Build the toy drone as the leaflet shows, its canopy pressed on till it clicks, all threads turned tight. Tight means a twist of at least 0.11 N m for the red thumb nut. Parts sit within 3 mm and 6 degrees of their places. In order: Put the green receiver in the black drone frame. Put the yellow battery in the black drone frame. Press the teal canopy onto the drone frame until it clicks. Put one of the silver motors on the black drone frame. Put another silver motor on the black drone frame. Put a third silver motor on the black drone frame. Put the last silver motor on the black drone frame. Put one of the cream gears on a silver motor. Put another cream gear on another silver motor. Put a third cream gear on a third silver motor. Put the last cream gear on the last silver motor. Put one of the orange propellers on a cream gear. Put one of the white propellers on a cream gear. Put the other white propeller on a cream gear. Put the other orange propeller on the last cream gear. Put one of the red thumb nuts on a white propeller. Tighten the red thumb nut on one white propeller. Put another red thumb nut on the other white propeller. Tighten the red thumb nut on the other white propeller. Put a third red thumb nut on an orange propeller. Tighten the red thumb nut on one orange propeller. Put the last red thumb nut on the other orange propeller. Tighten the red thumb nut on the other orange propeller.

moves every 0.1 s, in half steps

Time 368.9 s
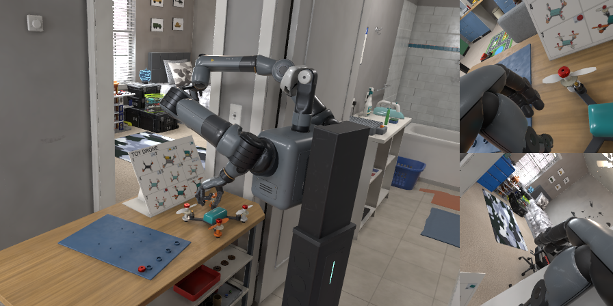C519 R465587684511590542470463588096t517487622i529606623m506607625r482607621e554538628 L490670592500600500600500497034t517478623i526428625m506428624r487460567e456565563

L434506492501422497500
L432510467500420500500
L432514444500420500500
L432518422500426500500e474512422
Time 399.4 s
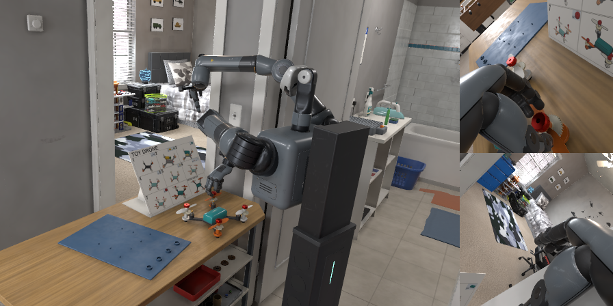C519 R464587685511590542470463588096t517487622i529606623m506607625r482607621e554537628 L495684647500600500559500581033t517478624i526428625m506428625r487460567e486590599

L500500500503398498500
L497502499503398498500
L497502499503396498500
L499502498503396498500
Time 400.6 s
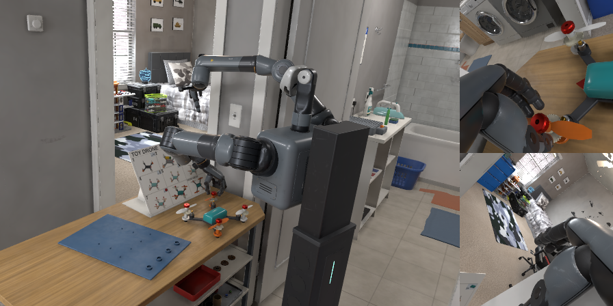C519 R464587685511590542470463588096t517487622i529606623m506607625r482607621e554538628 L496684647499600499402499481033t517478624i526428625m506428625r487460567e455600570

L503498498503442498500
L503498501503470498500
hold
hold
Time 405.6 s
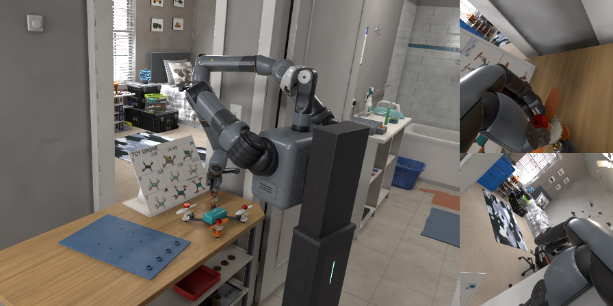C519 R465587685511590542470463588096t517487622i529606623m506607625r482607621e554537628 L496685646500600500519500402017t517470623i525438625m506436624r486457556e476560584

Lt500491497i500506498m500505498
L500500500502496499500t500497499i500502499m500502499
L500500500502492499500t500501500i500499500m500499500
L500500500500482500500t500501500
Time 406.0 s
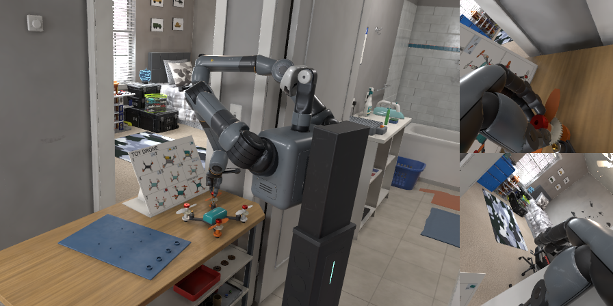C519 R464587685511590542470463588096t517487622i529606623m506607625r482607621e554537628 L496685647500600500523500403019t517472623i525436625m506435624r486457556e475561584

L500500500500468500500t500502500i500498500m500498500e515502512
L500500500502458499500t500502500i500498500m500498500
L500500500502448499500t500505500i501493500m500494500r500501502
L501500502501426497500i501493500r500501505
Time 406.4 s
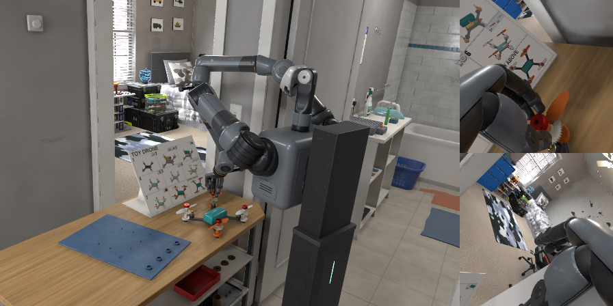C519 R464587685511590542470463588096t517487622i529606623m506607625r482607621e554538628 L495685646500600500557500418027t517475623i525432625m506431625r486457557e478562587

L499498503501404497500r500501505e527530532
L501500502502396499500i500498500r500501505
L501500502502396499500r500501505
L500500500501396497500r500501504
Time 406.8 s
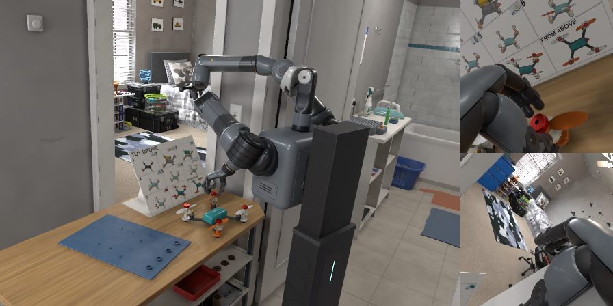C519 R465587685511590542470463588096t517487622i529606623m506607625r482607621e554538628 L495684647500600500598500482032t517477623i526428625m506428625r487459564e483571594

L500500500501396497500r500501503
L498500501502396499500
L498500501502396499500
L500502500503396498500r500500501
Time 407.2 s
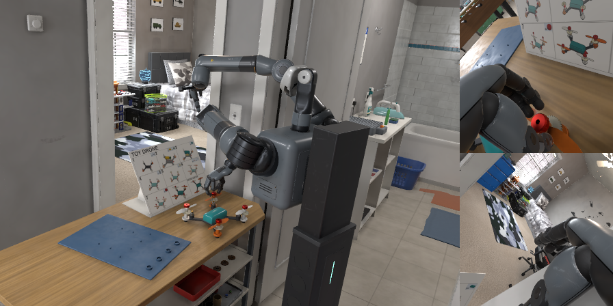C519 R464587685511590542470463588096t517487622i529606623m506607625r482607621e554538628 L495684647500600500581500559033t517478623i526428625m506428625r487460566e486584598

L500502500503396498500
L499502498501396497500
L497500499502396496500
L497500499503396498500
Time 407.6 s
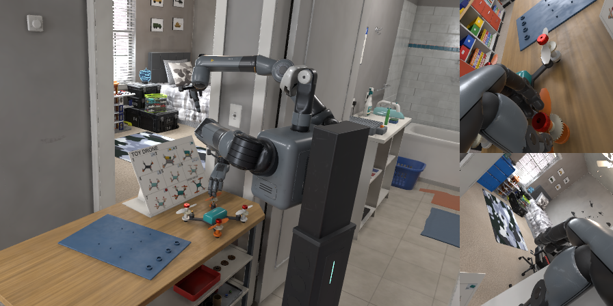C519 R464587685511590542470463588096t517487622i529606623m506607625r482607621e554538628 L495684647500600500513500599033t517478623i526428625m506428625r487460567e485597598

L497502499503396498500
L499502498502396499500e462522474
L499502498502396499500
L499502498503396498500
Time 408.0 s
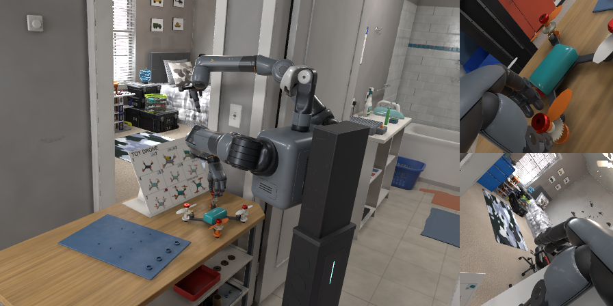C519 R464587685511590542470463588096t517487622i529606623m506607625r482607621e554537628 L496684647499600499438500578033t517478623i526428625m506428625r487460567e477603593

L499500498505396497500
L500500500505396497500
L502500499503396498500
L502498499503396498500e432480418
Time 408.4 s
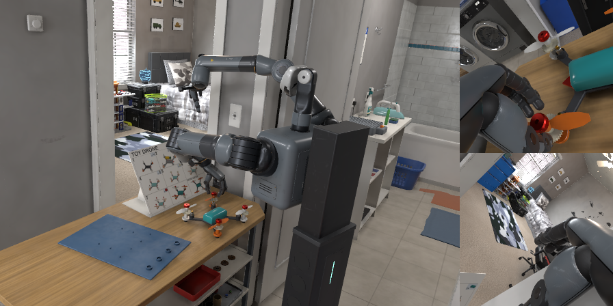C519 R464587685511590542470463588096t517487622i529606623m506607625r482607621e554538628 L496684647500600499400500510033t517478623i526428625m506428625r487460567e461603578

L503498498506400498500
L503498498506418498500
L502498499503442498500
L503498501503470498500
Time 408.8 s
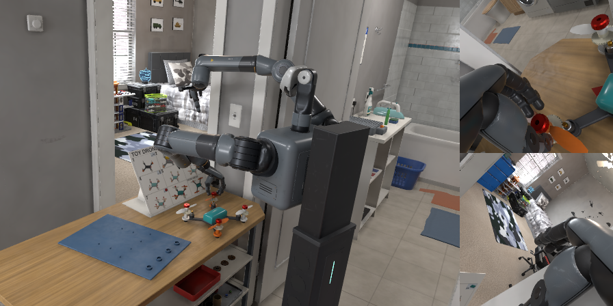C519 R464587684511590542470463588096t517487622i529606623m506607625r482607621e554538628 L496684647500600499410500456033t517478623i526428625m506428625r487460567e452598566

L503500501502490499500
L502500499
hold
Lt500498500i500503500m500503500
L500500500501502502500t500496500i500505500m500505500
